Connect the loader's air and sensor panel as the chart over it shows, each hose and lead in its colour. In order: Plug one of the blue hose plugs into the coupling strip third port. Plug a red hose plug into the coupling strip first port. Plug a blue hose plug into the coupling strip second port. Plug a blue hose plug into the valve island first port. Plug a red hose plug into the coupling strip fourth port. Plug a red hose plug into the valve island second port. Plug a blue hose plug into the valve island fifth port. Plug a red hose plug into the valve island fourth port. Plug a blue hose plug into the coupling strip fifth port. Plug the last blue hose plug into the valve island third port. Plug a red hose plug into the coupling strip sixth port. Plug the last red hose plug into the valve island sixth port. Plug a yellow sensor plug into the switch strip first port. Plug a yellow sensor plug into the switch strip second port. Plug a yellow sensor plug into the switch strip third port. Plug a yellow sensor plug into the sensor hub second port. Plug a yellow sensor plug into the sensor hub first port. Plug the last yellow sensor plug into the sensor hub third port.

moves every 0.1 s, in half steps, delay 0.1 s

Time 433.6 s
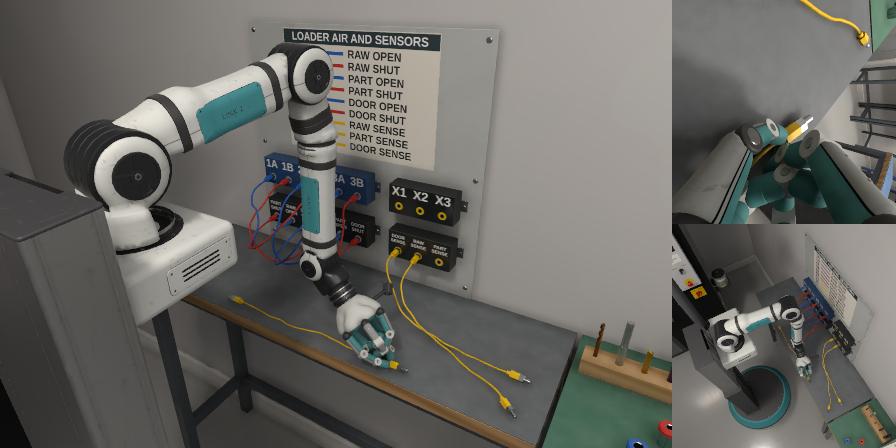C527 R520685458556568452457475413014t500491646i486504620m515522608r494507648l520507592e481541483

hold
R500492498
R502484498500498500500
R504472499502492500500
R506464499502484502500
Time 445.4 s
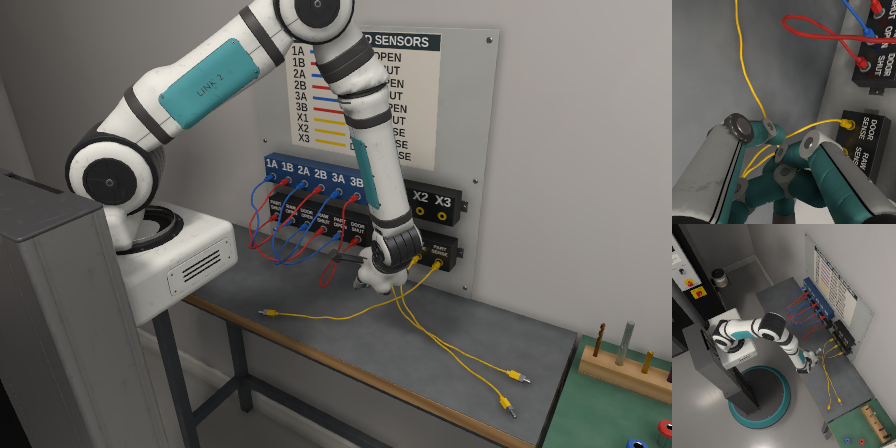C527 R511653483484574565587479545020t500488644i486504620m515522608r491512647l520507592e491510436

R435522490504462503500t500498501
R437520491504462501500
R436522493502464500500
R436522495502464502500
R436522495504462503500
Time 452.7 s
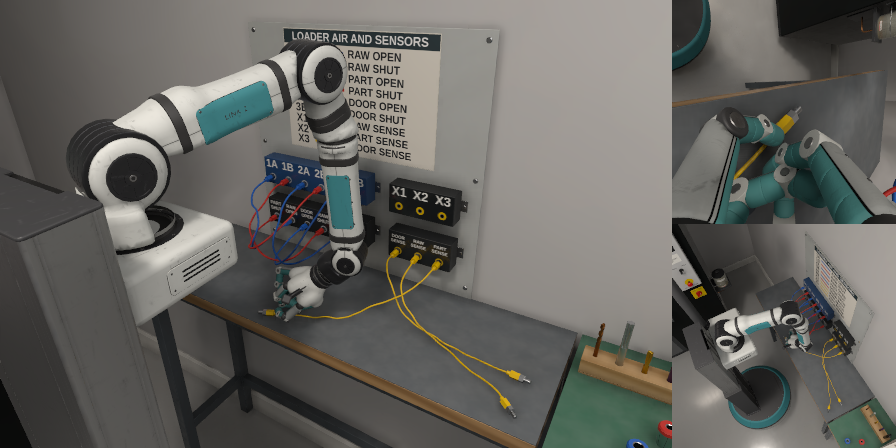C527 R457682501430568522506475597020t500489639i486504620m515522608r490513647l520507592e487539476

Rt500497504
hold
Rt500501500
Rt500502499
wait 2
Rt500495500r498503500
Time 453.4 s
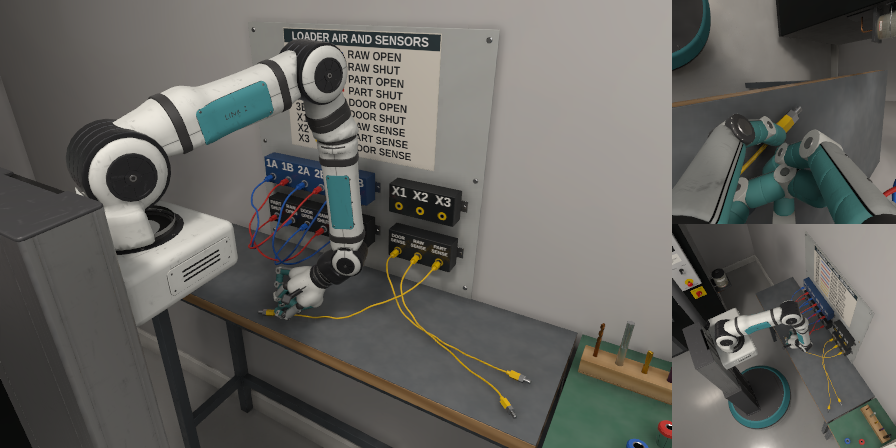C527 R457682501430568522506475597019t500489642i486504620m515522608r492512647l520507592e487539476

Rt500495501
Rt500496501
Rt500498501
Rt500498501
Rt500498501
Rt500498502
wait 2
Rt500504500r502497500
Rt500504500
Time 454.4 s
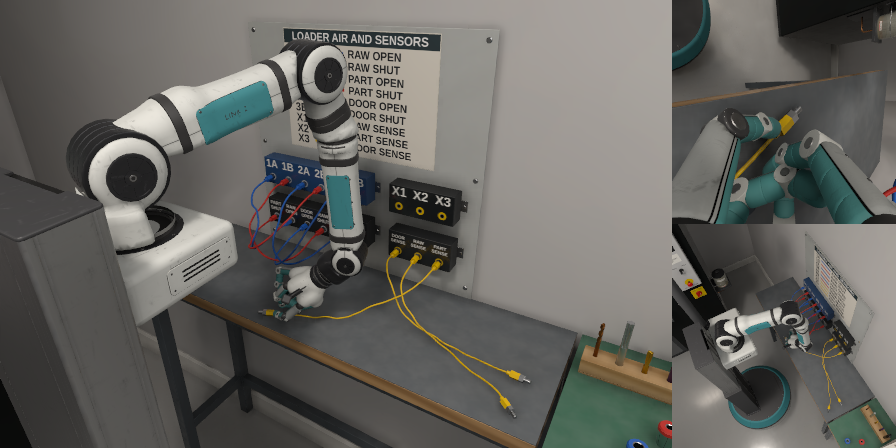C527 R457682501430568522506475597026t500482646i486504620m515522608r490514647l520507592e487539476

hold
hold
hold
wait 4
R496506501498498500500
R492512503498498502500
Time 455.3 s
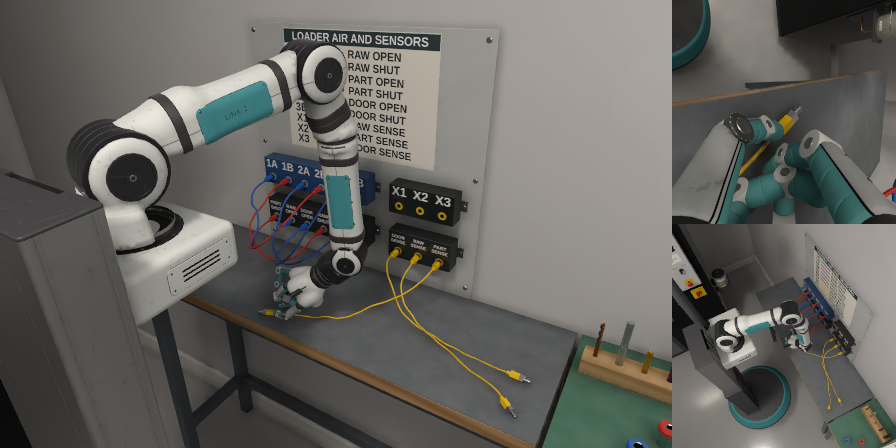C527 R457682501430568522506475597021t500485646i486504620m515522608r492512647l520507592e486539476

R492514503
R492512503
R494506501
R494502499
hold
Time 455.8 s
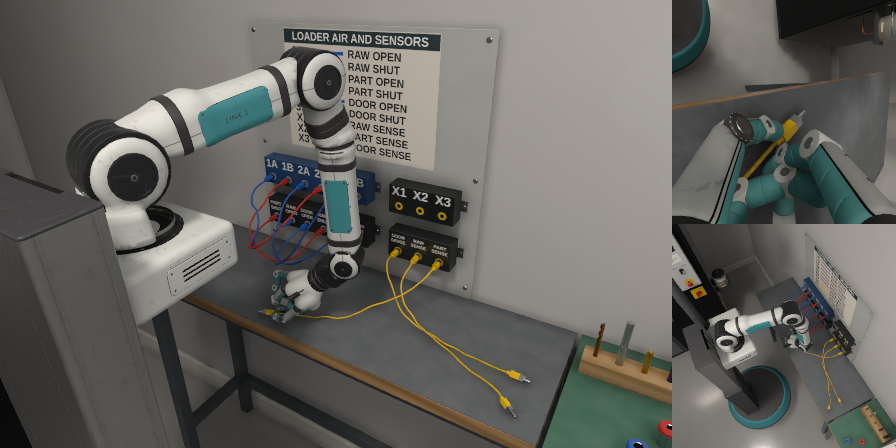C527 R455685502430568521505476597021t500486646i486504620m515522608r492512647l520507592e486542478

hold
hold
R500500498
R501500496
Rt500501499
R498500498t500504496
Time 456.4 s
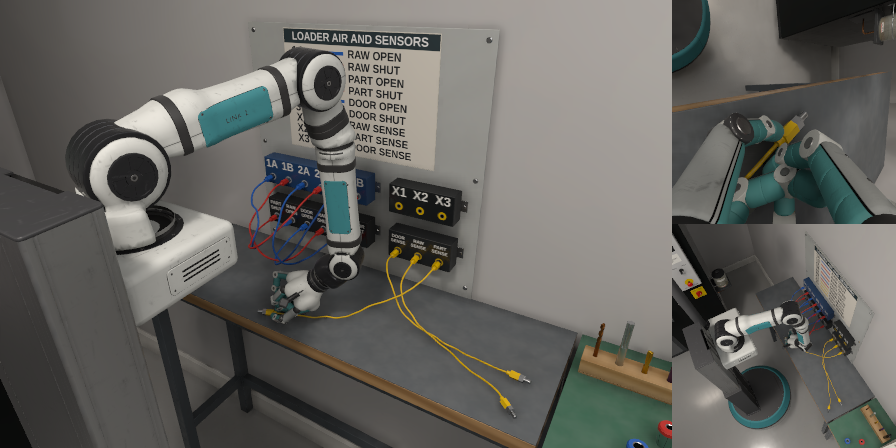C527 R455685502430568521506476597020t500486645i486504620m515522608r492512646l520507592e486542478

hold
Rt500502498r498499501
Rt500502498
Rt500502497r497500501
Rt500499498r496500501
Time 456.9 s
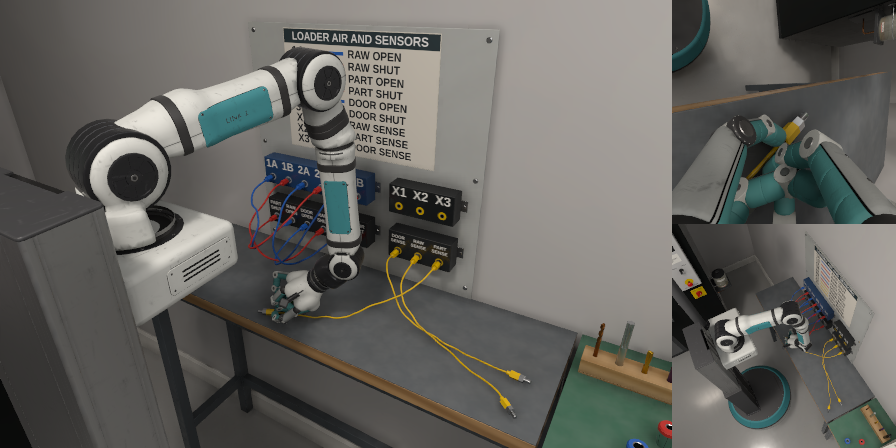C527 R455685502430568521506476597017t500490641i486504620m515522608r493511647l520507592e486542478

Rt500496499r495500501
Rt500501497r494500501
Rt500503498r494501501
Rr494501501
Rr494501501
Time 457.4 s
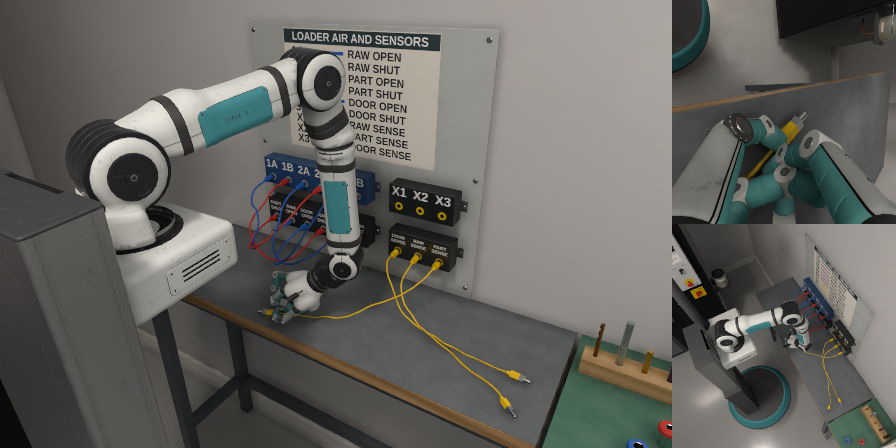C527 R455685502430568521505476597017t500491638i486504620m515522608r492512646l520507592e486542478

Rr494500502
Rt500500501
Rr495500503
Rr495500503
hold
Rt500500501
hold
Rt500499501r493502501
Rt500499501r493502500
Rr493503500
Rt500499501r493503500
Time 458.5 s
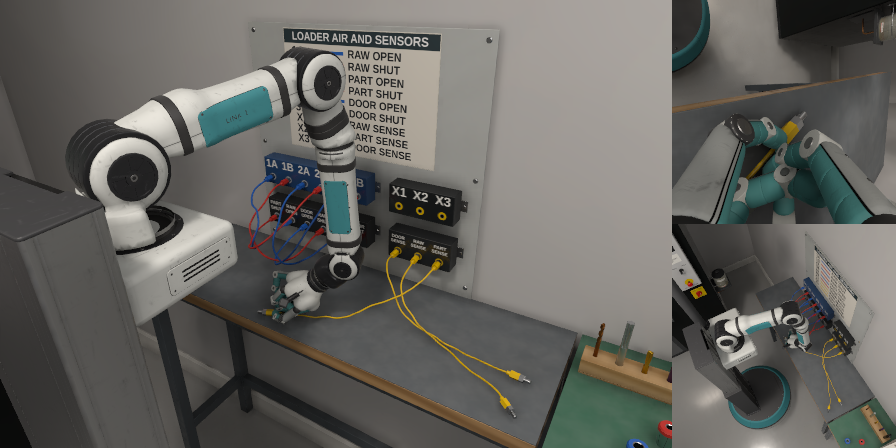C527 R455685502430568521505476597018t500490640i486504620m515522608r491512646l520507592e486542478

Rt500499501r494502501
Rt500499501r496501503
Rt500499501r500497501
Rt500499502r503493500
Rt500499502r504493499
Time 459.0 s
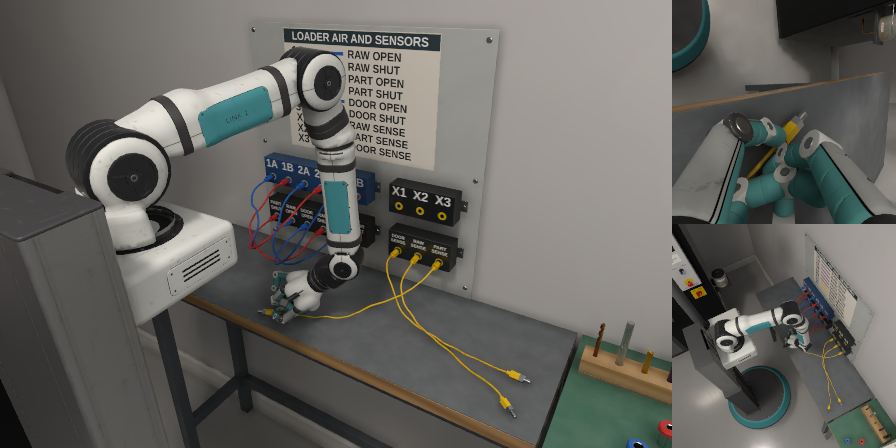C527 R455685502430568521506476597018t500489642i486504620m515522608r492510646l520507592e486542478

R498498498t500498502r503494500
R498494498r501498501
R500488498t500501499r499502501
R507484497t500503496r496507501
R513486494t500503497r496507501
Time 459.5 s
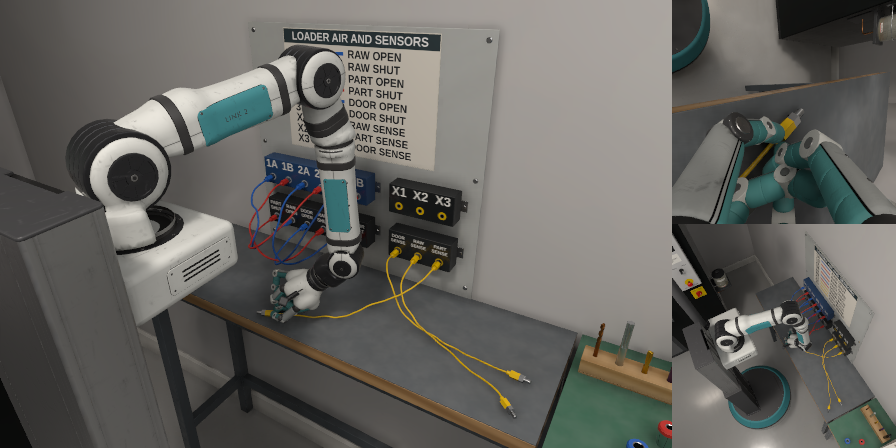C527 R456683502430568521506476597018t500489642i486504620m515522608r493509647l520507592e486540477

R511492496t500501499r499503499
Rt500502498
R500498498r501499499
R498498498
Rt500496499r498503500
hold
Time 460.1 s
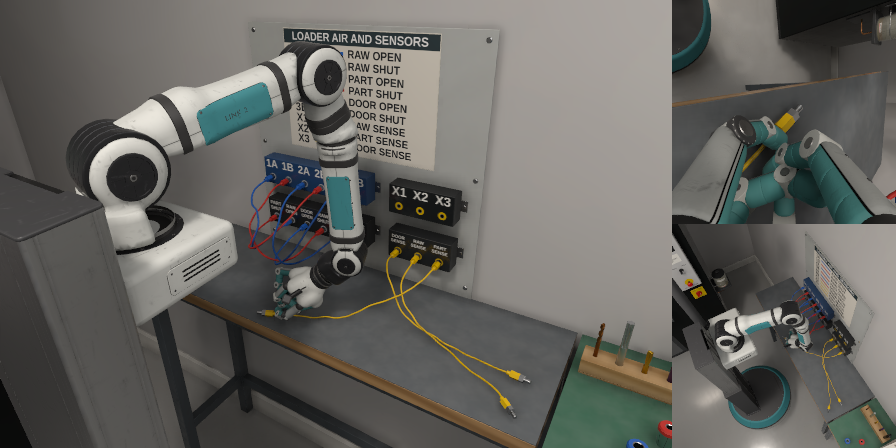C527 R457682502430568521506476597019t500490639i486504620m515522608r491513646l520507592e486540476

Rt500497499r498502500
hold
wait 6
Rt500504500r502497500
hold
Rt500503501
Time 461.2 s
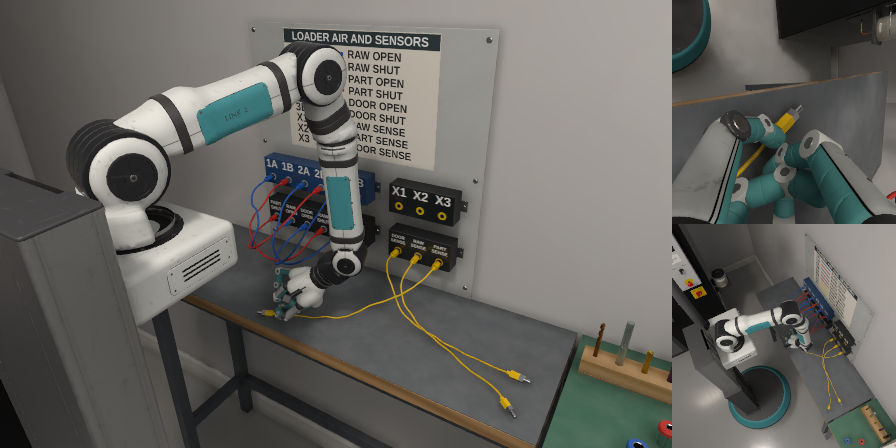C527 R457682502430568521505476597019t500490638i486504620m515522608r491513647l520507592e486540476

Rt500500502
hold
Rt500499502
hold
Rt500499501
Rt500499501
Rt500499502
Rt500498502
Rt500498502
Rt500492502r498503500
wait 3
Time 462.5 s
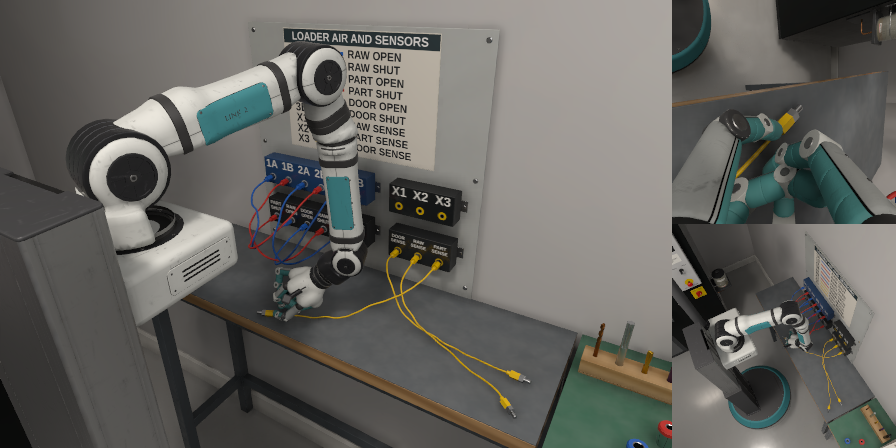C527 R457682502430568521505476597026t500482645i486504620m515522608r490514646l520507592e486540476

Rt500499500
hold
hold
hold
Rt500499501
hold
hold
Rt500506500r502497500
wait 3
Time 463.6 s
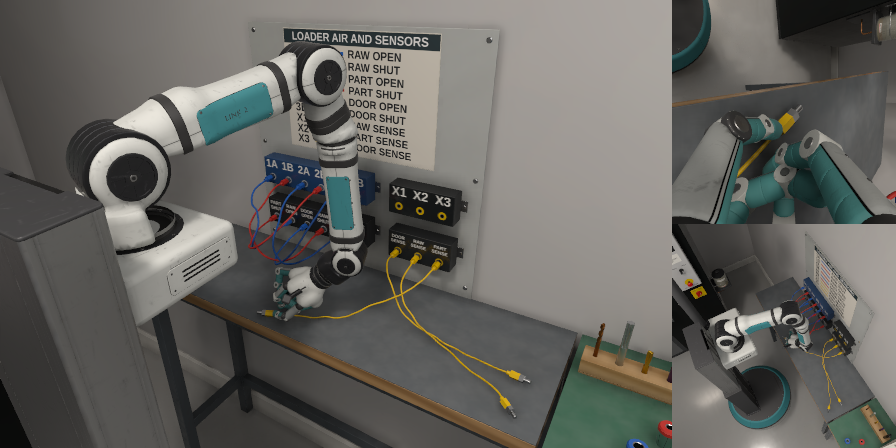C527 R457682502430568521505476597022t500485646i486504620m515522608r491512646l520507592e486540476

hold
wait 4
R494506497t500501499
R488512498502498498500
R488512498
R492506499
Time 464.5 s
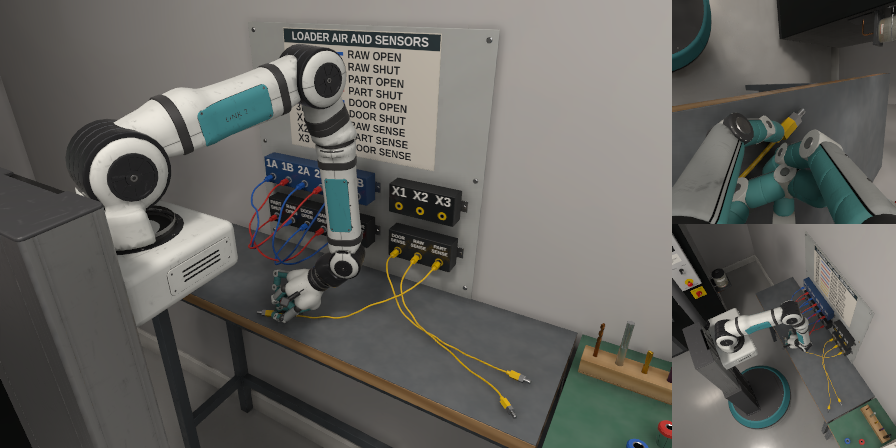C527 R455685502430568521504475597021t500486645i486504620m515522608r491512646l520507592e486541477

R496502499
hold
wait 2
Rt500508501r505493499
hold
hold
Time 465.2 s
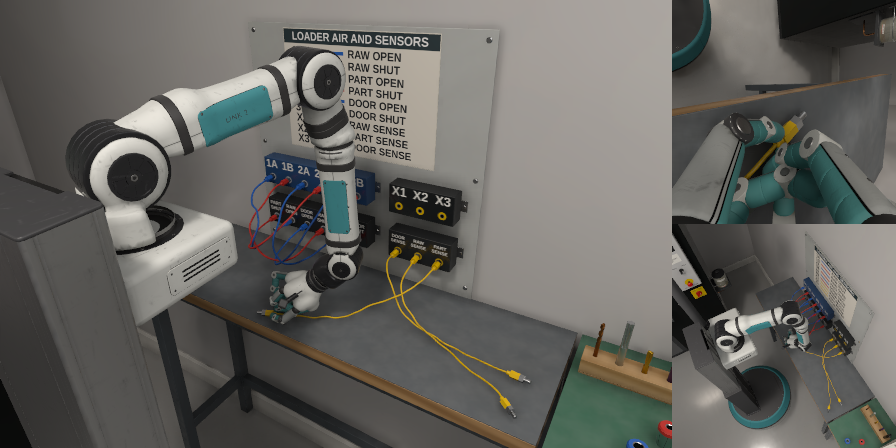C527 R455685502430568521504475597016t500491646i486504620m515522608r494509647l520507592e486542478

Rt500509496r506491496
Rt500513491r506489495
Rt500512492r506487493
Rt500509493r507484490
Rr506483490
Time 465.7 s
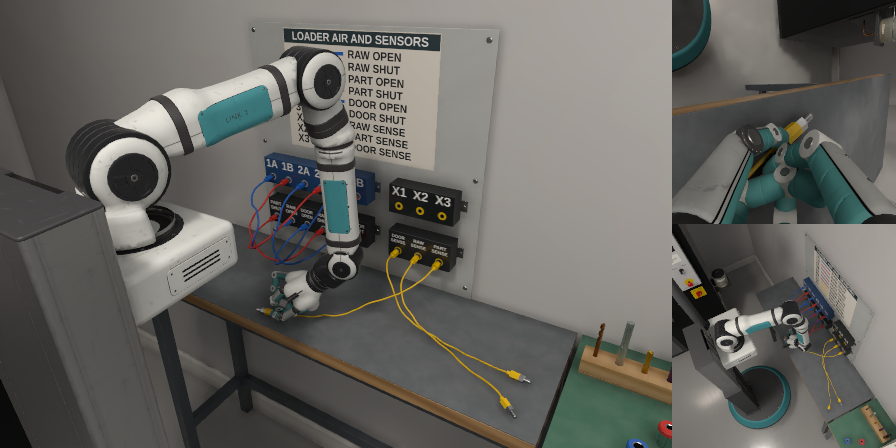C527 R455685502430568521504475597014t500494645i486504620m515522608r494510649l520507592e486542478

Rt500507494
hold
hold
hold
R499492496
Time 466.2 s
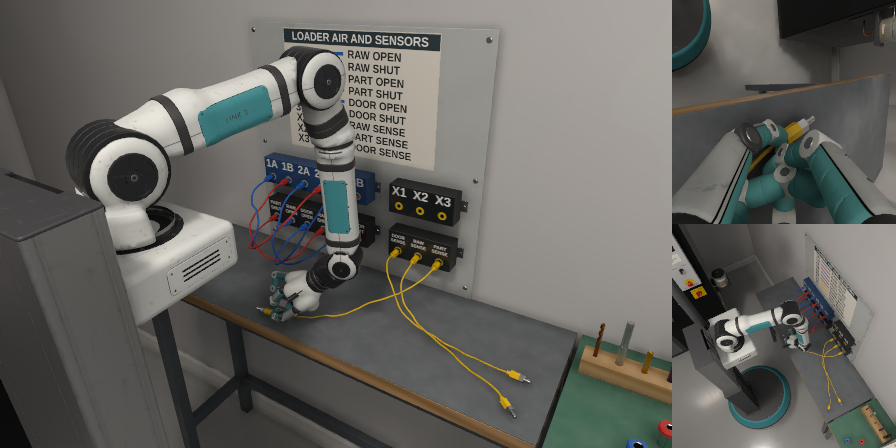C527 R455685502430568521504475597014t500492645i486504620m515522608r494508648l520507592e486542478

R501484494500504500500
R508472487500510500500
R517462478500514498500
R535458469498522498500
R548458461496530497500
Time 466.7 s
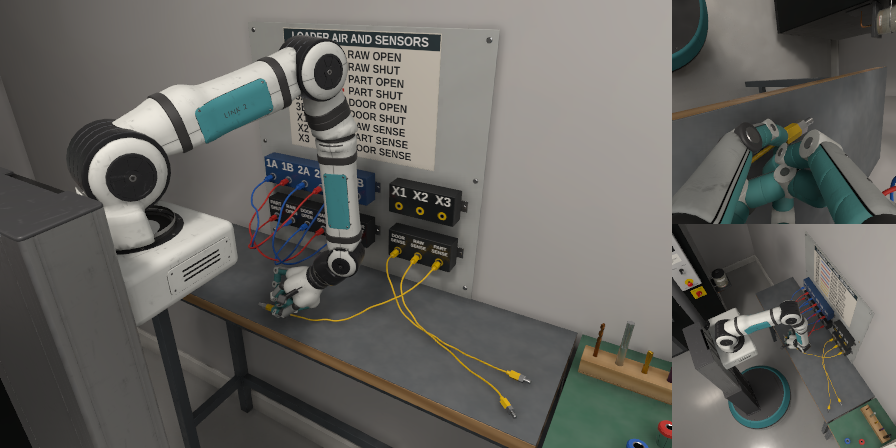C527 R458678499433569527513475596014t500492645i486504620m515522608r493507648l520507592e488533471

R555460456496536497500
R557460456495536495500
R559460456495536495500
R557460458494536497500
R554458465494536497500
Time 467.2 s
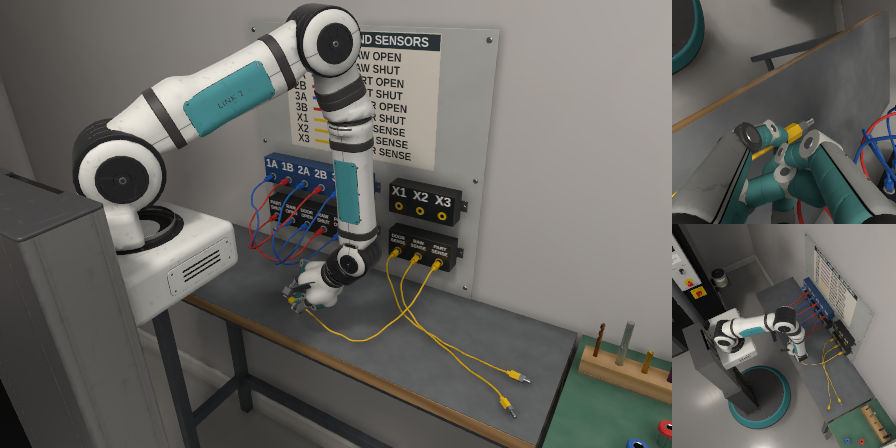C527 R474667487448573545544478587014t500492645i486504620m515522608r493507648l520507592e493520451

R550456475494536497500
R544454486494538497500
R541452494495538495500
R539450498495536495500
R538450500494536497500
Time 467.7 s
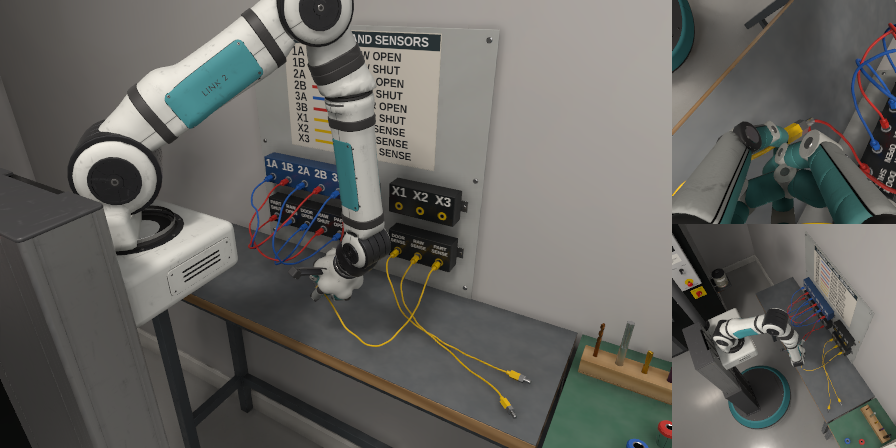C527 R489655483469577556571480567014t500493645i486504620m515522608r493507648l520507592e487506442

R540450500492536497500
R541450498492536497500
R539450498494538499500
R538450500494538499500
R540450502494536499500
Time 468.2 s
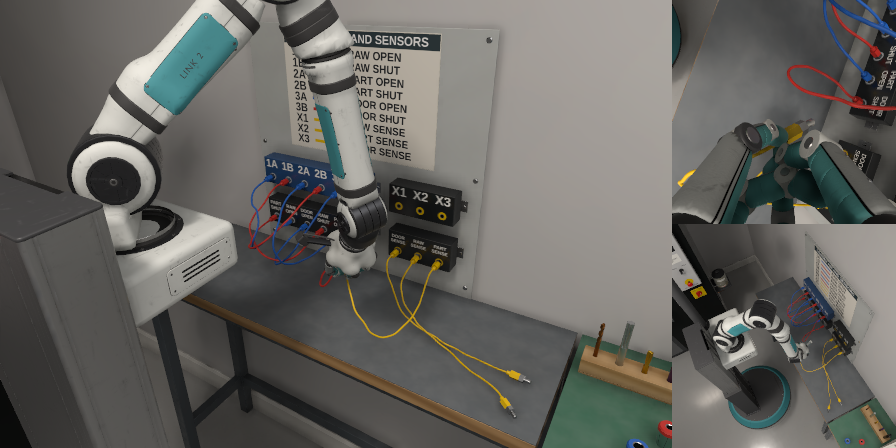C527 R501642483491581558590482539014t500492645i486504620m515522608r493507648l520507592e475493438

R542452504494536499500
R544458515496536499500
R547462525496538499500
R551468536498538500500
R552470546500536500500
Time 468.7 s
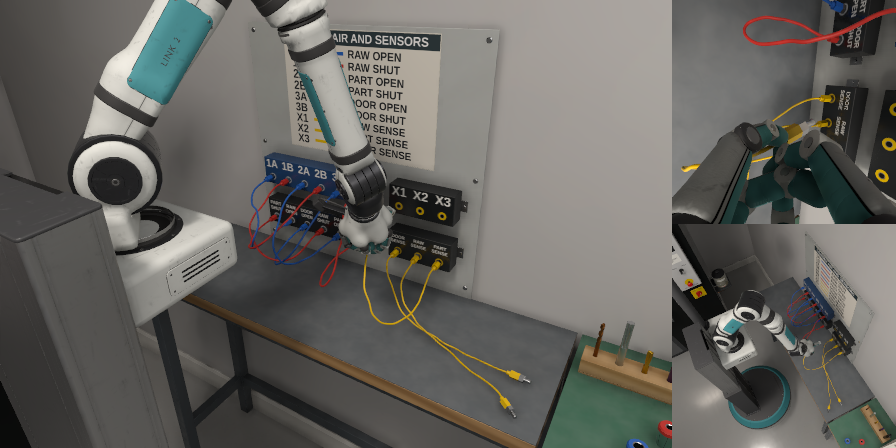C527 R514630488511584553598483506014t500492645i486504620m515522608r493507648l520507592e465486440

R552472548500536500500
R554472548500536498500
R550480548500532498500
R544490547500524498500
R536504544500514500500
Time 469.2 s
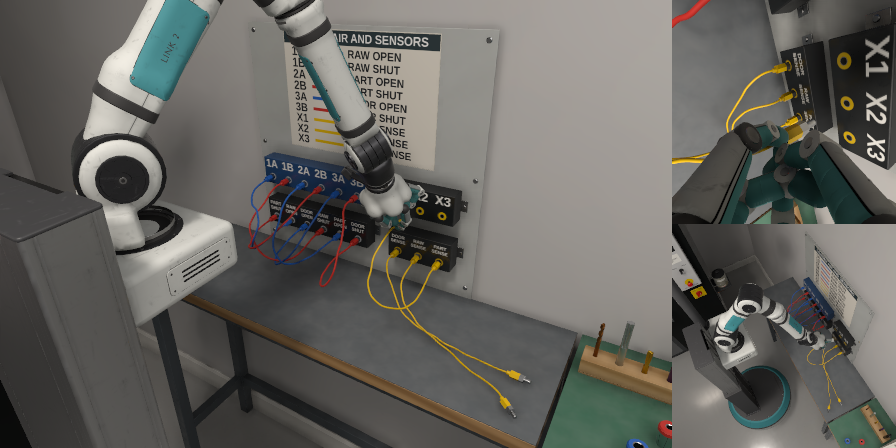C527 R529624502527584547595483474014t500493645i486504620m515522608r493507648l520507592e463487447

R531512539500506500500
R522510528
R512506516
R505502507
hold
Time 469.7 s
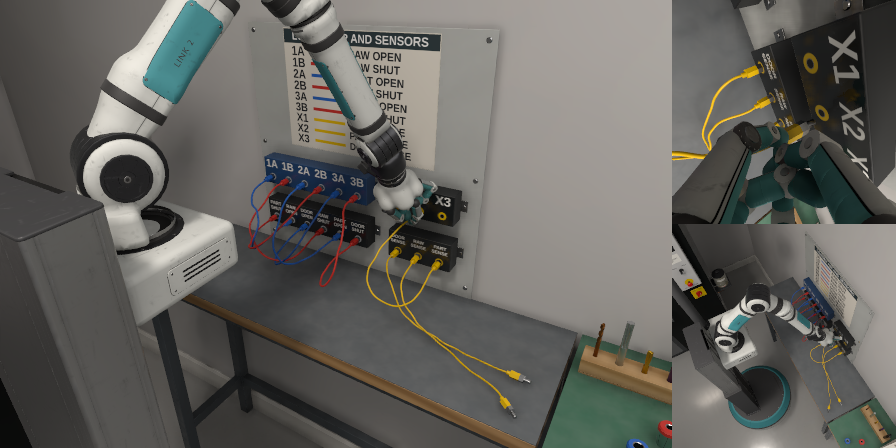C527 R536627510529584545594483470013t500493644i486504620m515522608r493507648l520507592e467491451

R498498498
hold
hold
R500498498502492498500
R502498500505484497500
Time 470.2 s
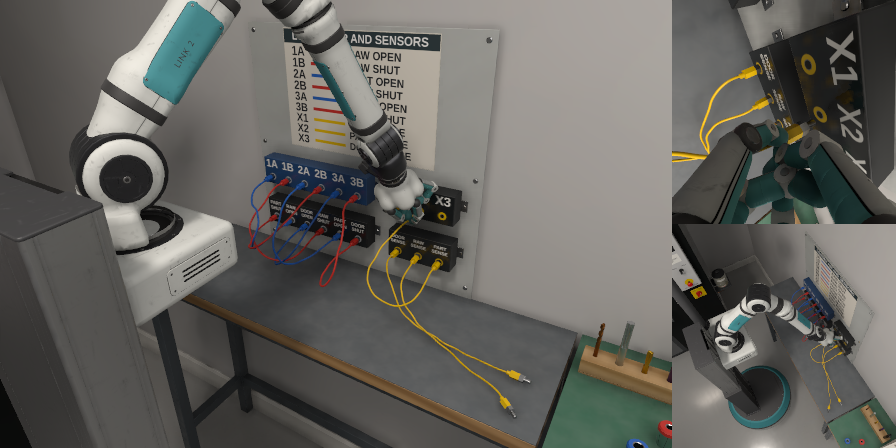C527 R536627510528583548595483474014t500492645i486504620m515522608r493507648l520507592e468491451

R504498499505482497500
R502498498504484499500
R500496498504490499500
hold
hold
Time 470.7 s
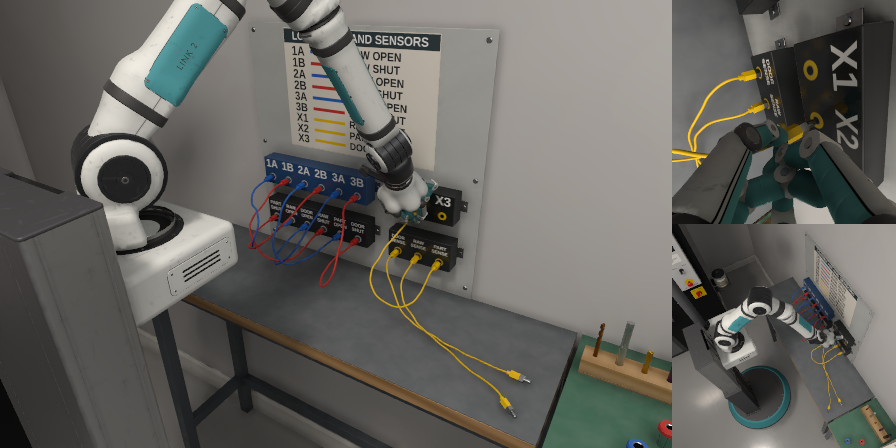C527 R536627511525581553597482482014t500493645i486504620m515522608r493507648l520507592e470492450

hold
R500498500
R502500500
R502500500500498500500
R502498502
R502498502
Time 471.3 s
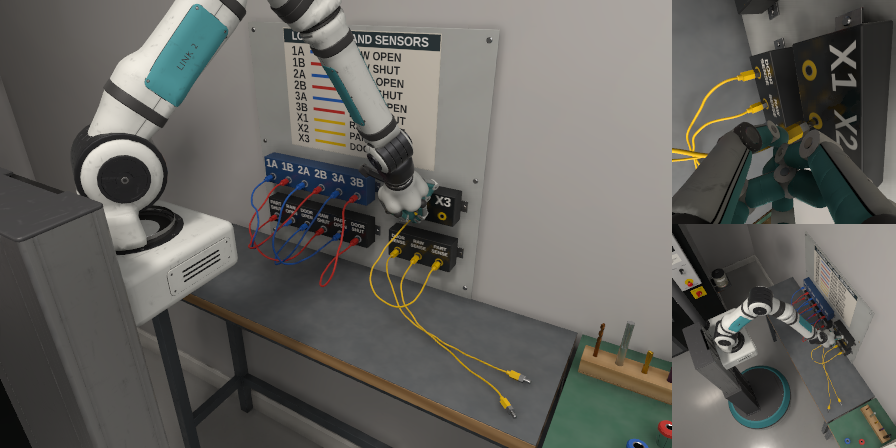C527 R537627511524581553597482483014t500493645i486504620m515522608r493507648l520507592e470492450

R500498502
R500498502
R502498502
hold
hold
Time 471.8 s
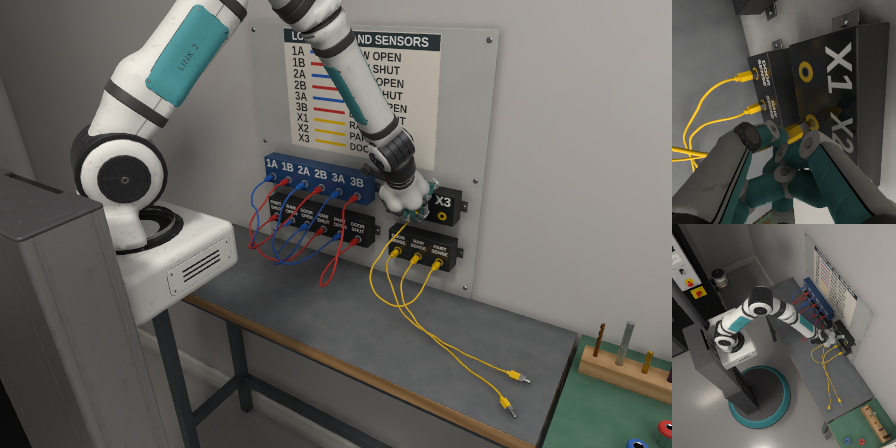C527 R537627512524582553597482483014t500492645i486504620m515522608r493507648l520507592e470493450

R505498507
R512496516
R515496520
R515498522t500508495
R515496520t500510494
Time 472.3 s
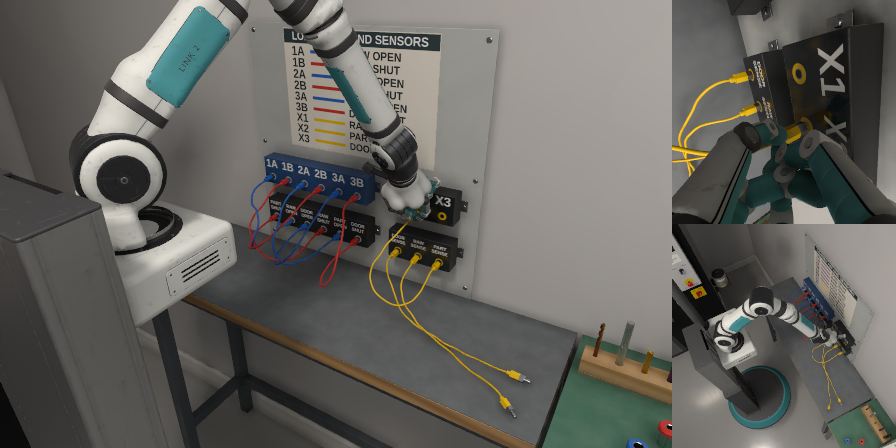C527 R539627514524582552597482483015t500490646i486504620m515522608r490505648l520507592e471494452

R512498516t500512492
Rt500515491
R508498511t500517490
R503498505t500519488
R500498498
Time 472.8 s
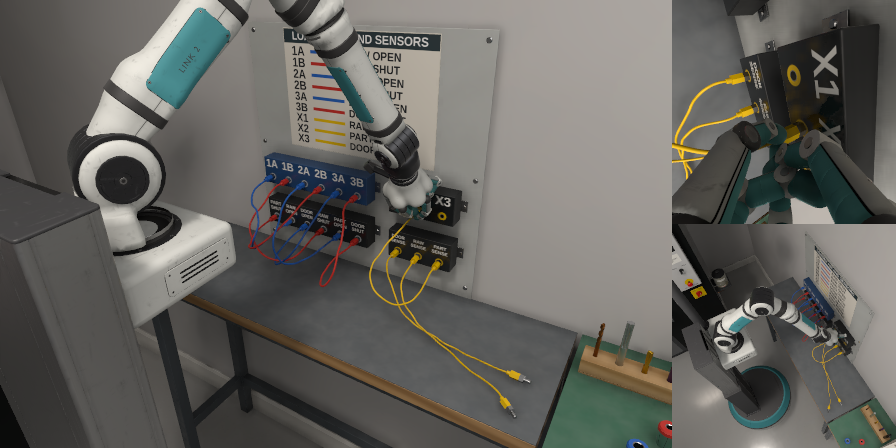C527 R539627515524582552597482484015t500491646i486504620m515522608r490505648l520507592e471494452

R501498496
hold
hold
Rt500496500r504497496
R502498500t500485503r501510501
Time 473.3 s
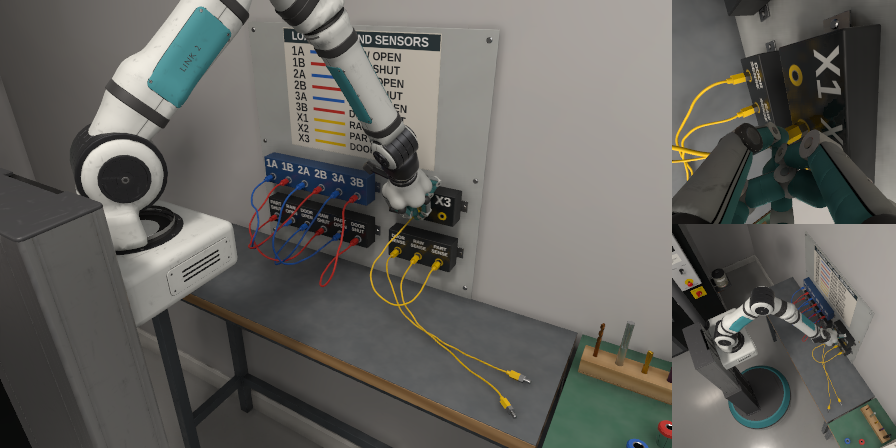C527 R539627515524582553597482483014t500493645i486504620m515522608r491507648l520507592e471494452

Rr503512501
Rt500485502r505514500
Rt500499499r500506499
Rt500506498r498496498
Rt500509498r497493499
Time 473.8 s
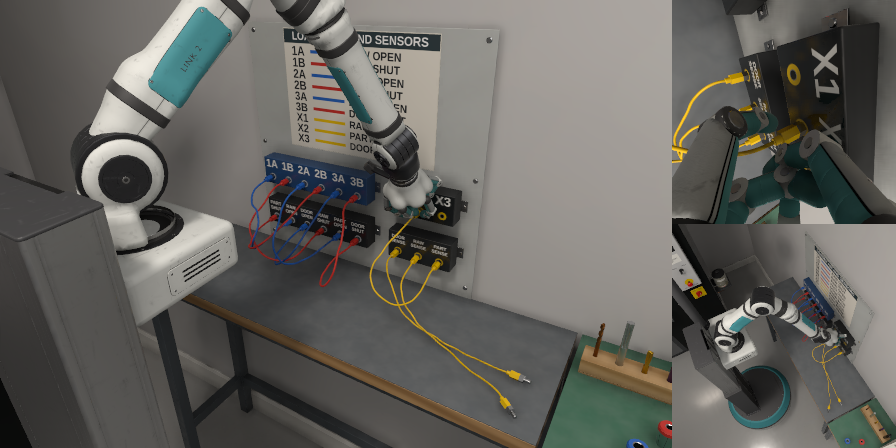C527 R539627515524581553597482483026t500482646i486504620m515522608r493516647l520507592e471494452

hold
Rr499497500
hold
Rr500499500
hold
R498496498
R495490493
R494482489502502500500
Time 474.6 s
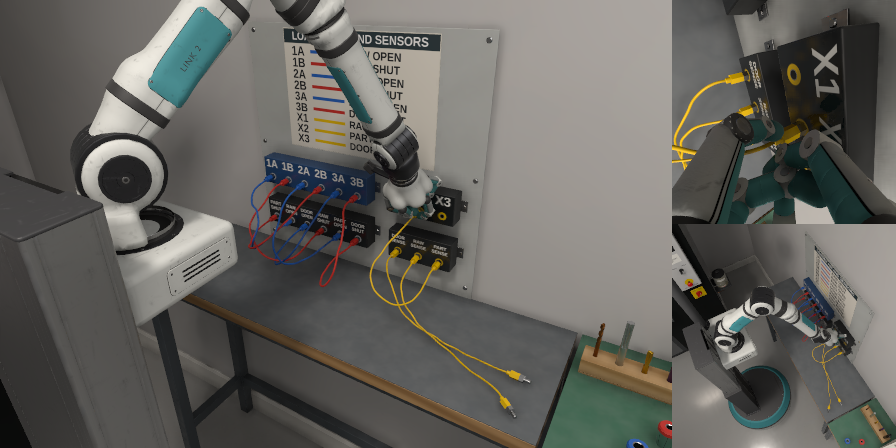C527 R539626515524581553597482483021t500486645i486504620m515522608r492512647l520507592e471493451

R493474479502508500500
R493474467500514498500
R500482460502522498500
R505494454504530499500
R509502455502532498500
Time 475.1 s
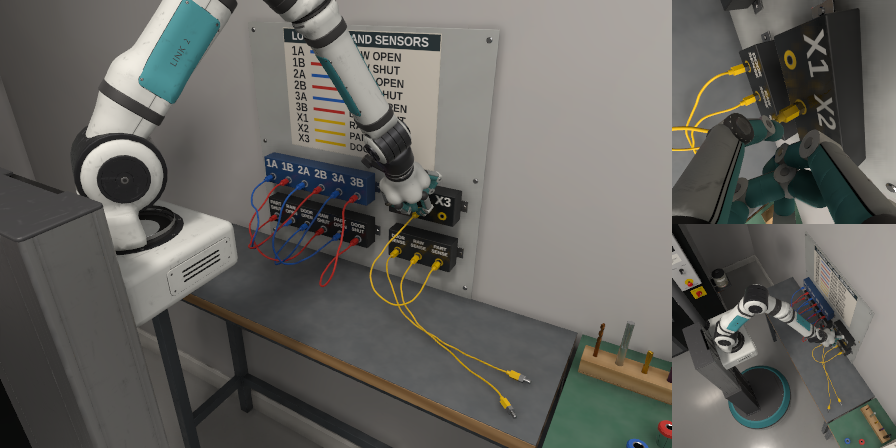C527 R539621506534580550592482466021t500486645i486504620m515522608r492512647l520507592e466488447

R508502457502532498500
R508504459503532496500
R508504461503530496500
R508502461500530498500
R510500461500530498500
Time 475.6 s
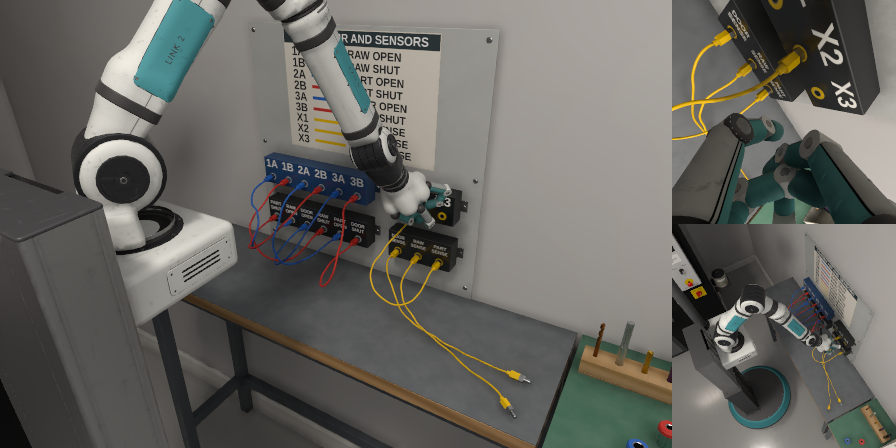C527 R542623496547578541580481443021t500486645i486504620m515522608r492512647l520507592e464487445

R508502461503530496500
R510504459503532496500
R511506455501536496500
R515512456501538496500
R514520458500538498500
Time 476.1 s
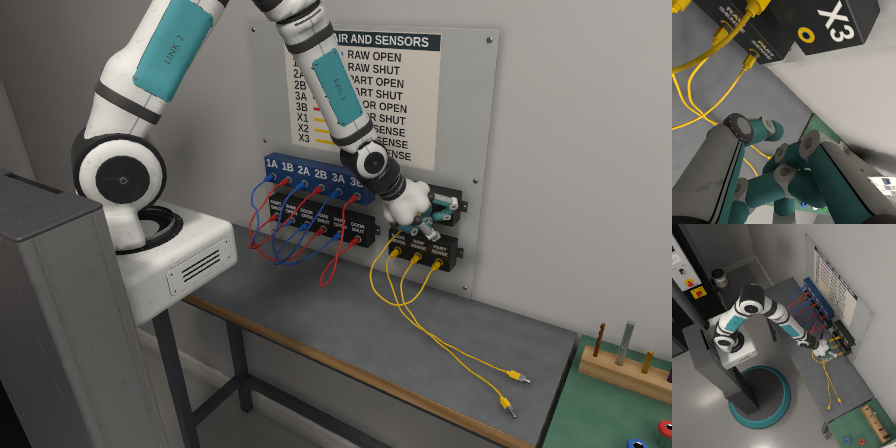C527 R545624484560576525558480421021t500486645i486504620m515522608r492512647l520507592e465487446

R516526458500538498500
R516530458501538496500
R516534460501538496500
R516534460498538498500
R516532460498538498500
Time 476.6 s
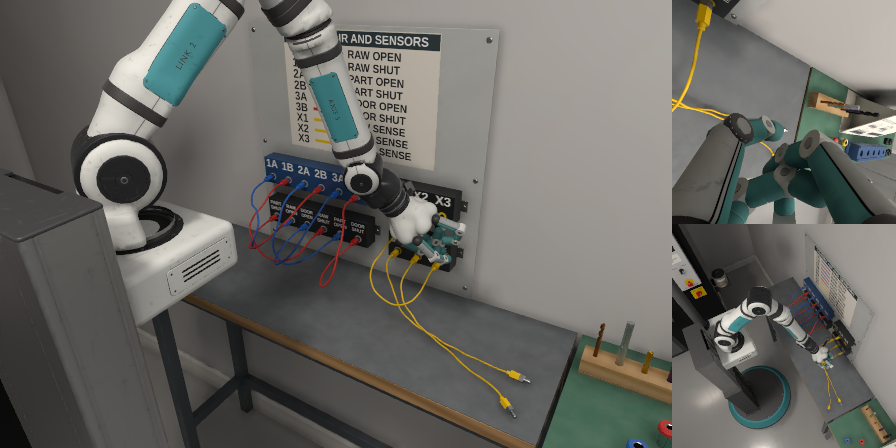C527 R551633473566575502526480406021t500486645i486504620m515522608r492512647l520507592e472494451

R516532460500538498500
R518530462501538496500
R518530462499538496500
R518532462498538498500
R518532460498538498500
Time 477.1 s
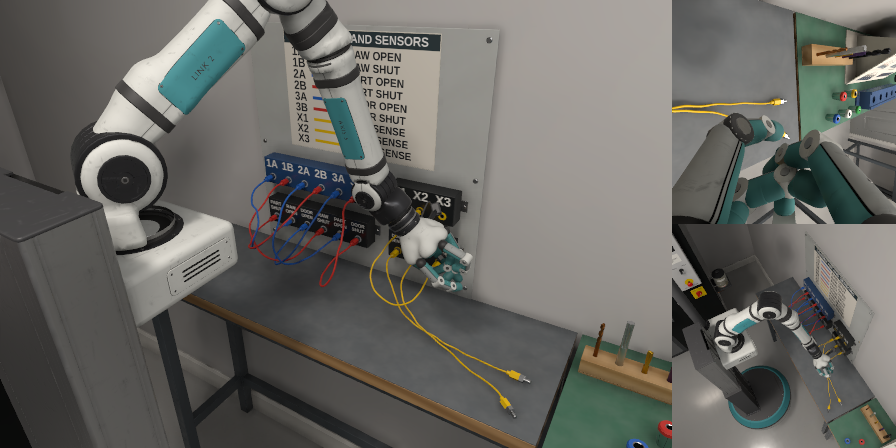C527 R557643460564573476487479403021t500486645i486504620m515522608r492512647l520507592e480504455

R518532460498538498500
R518532462498538498500
R518532462498538498500
R518532462498538498500
R520532462498536498500
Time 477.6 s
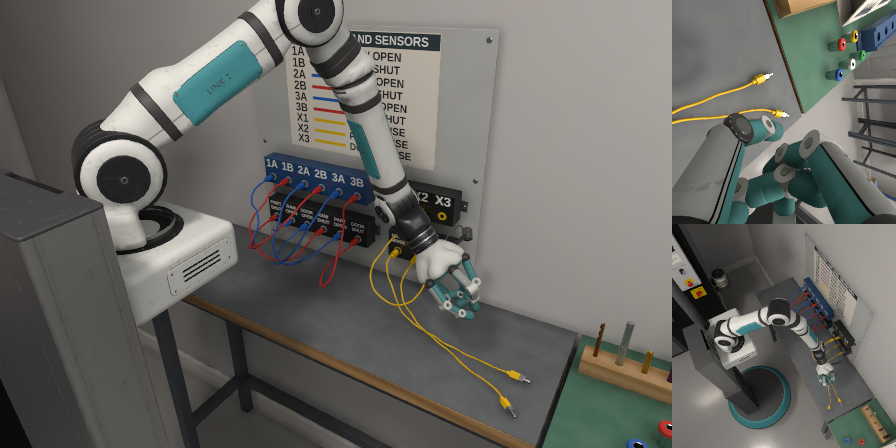C527 R561651450553572455456478413021t500486645i486504620m515522608r492512647l520507592e488516457

R520534462498536498500
R519536466498538498500
R520542475498538498500
R519548481498536498500
R518552485496536497500
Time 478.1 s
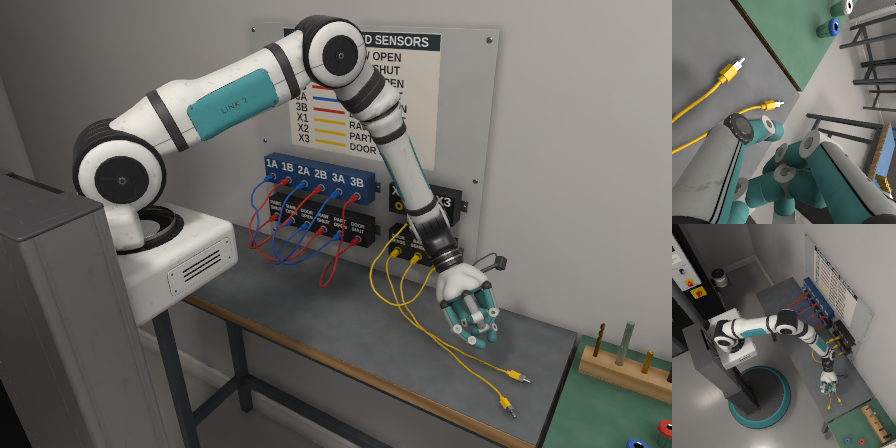C527 R567663441535570438427478435021t500486645i486504620m515522608r492512647l520507592e496534457

R520552487496536499500
R518552488498534500500
R513542492498528498500
R507528493498518498500
R503512494500510498500
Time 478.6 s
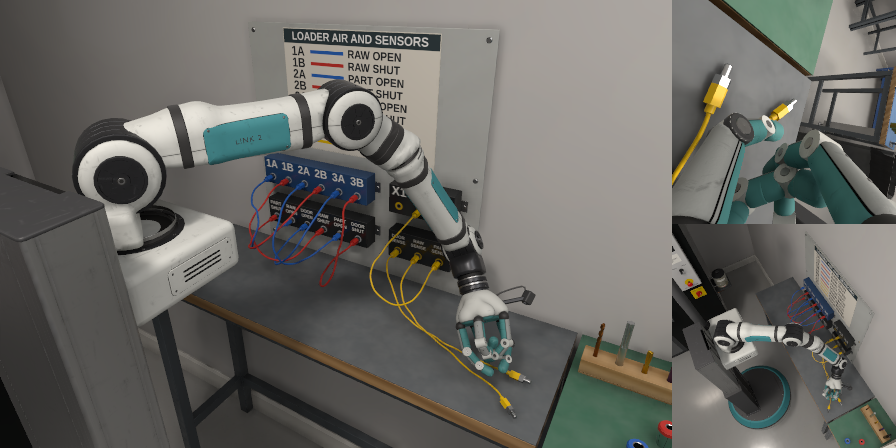C527 R571676438514568428411477461021t500486645i486504620m515522608r492512647l520507592e501557457

R500502498
R500498500500500500500
hold
hold
R499508490500500500500
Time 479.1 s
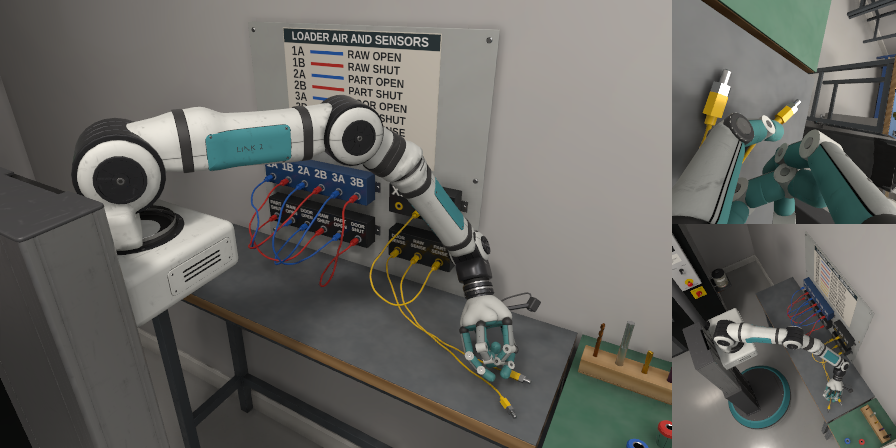C527 R572677438512568428410477463021t500486645i486504620m515522608r492512647l520507592e501559456

R501518478500502502500
R502522474499504504500
R503518476499504504500
R500510484
hold
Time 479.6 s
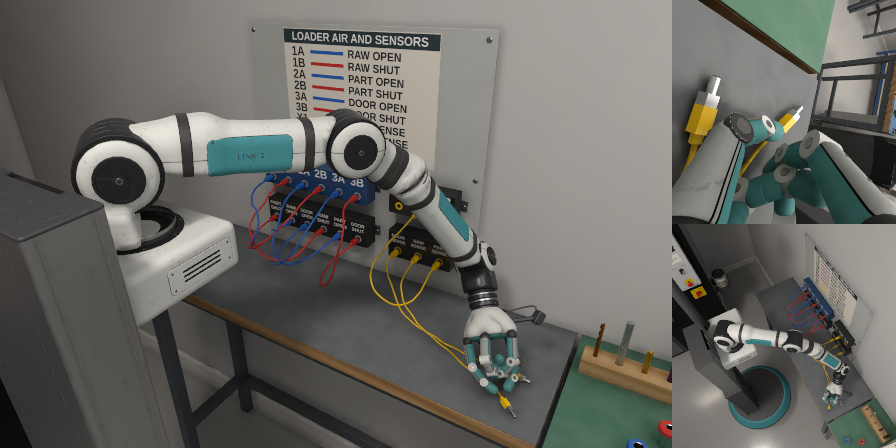C527 R573682432508568427409474466021t500486645i486504620m515522608r492512647l520507592e502566453

hold
hold
hold
R499506496
R499512492
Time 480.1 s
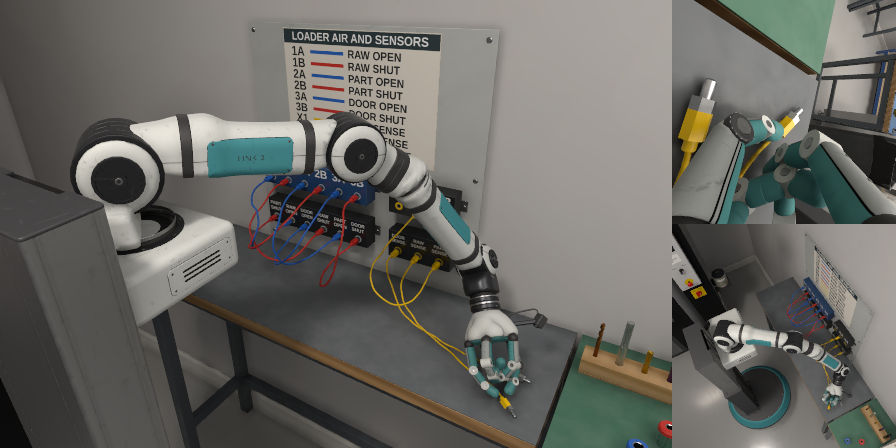C527 R573684432508568427410474466021t500486645i486504620m515522608r492512647l520507592e502566453

R497510492
R499504494
hold
R498498498
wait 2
Rt500508500r504493499
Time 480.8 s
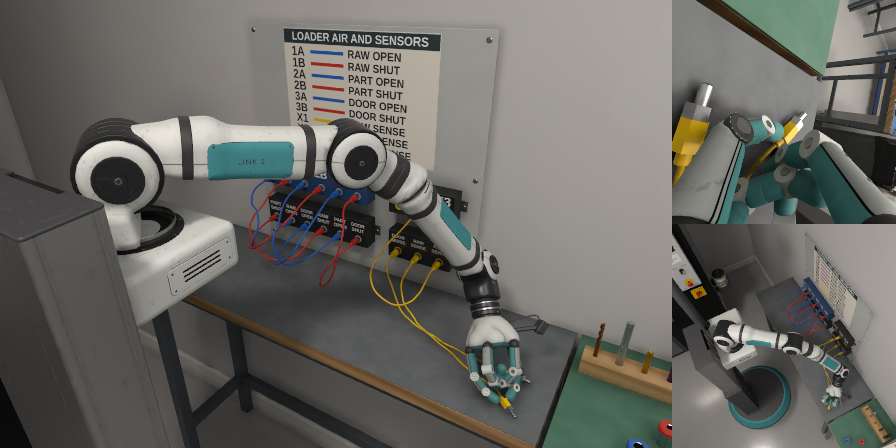C527 R573685431508568427410475466021t500486645i486504620m515522608r492512647l520507592e502568452

hold
Rt500507499r505493498
Rt500511495r506491496
Rt500516490r507489494
Rr507487492
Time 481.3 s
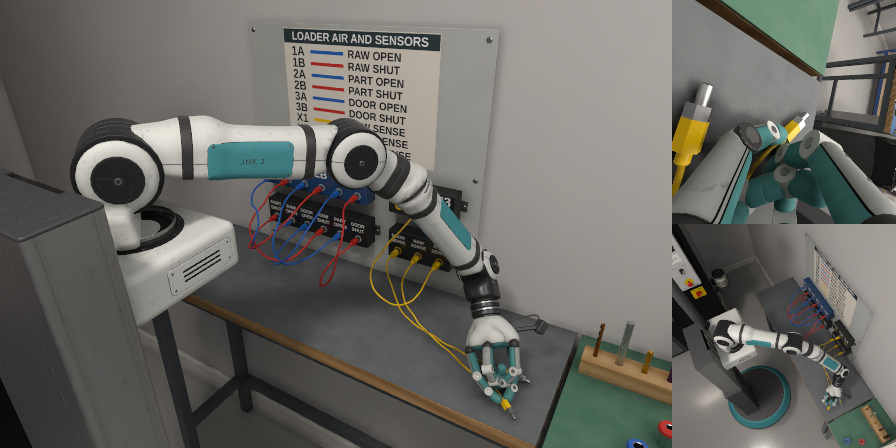C527 R573685431508568427410475466014t500493646i486504620m515522608r495509648l520507592e502568452

Rt500513491r507484490
Rt500511492r505482490
Rt500509493r504482490
hold
hold
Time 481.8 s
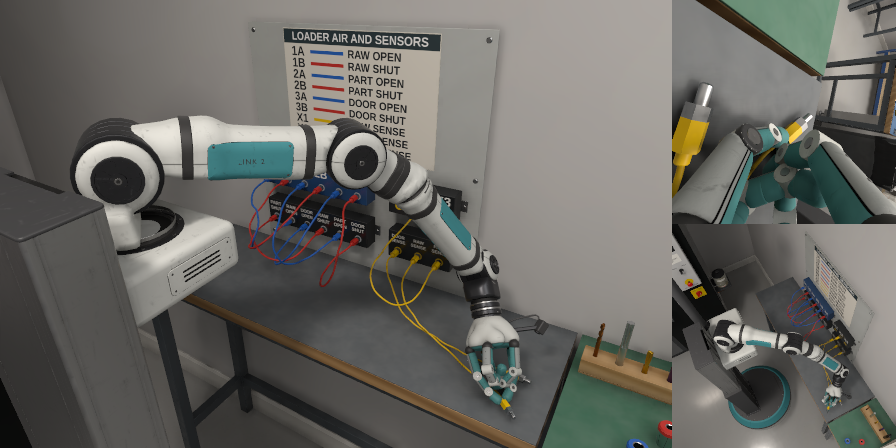C527 R573685431508568427410475466014t500493646i486504620m515522608r494508648l520507592e502568452

hold
hold
R496492499500498500500
R496484501500494500500
R491472505500490498500
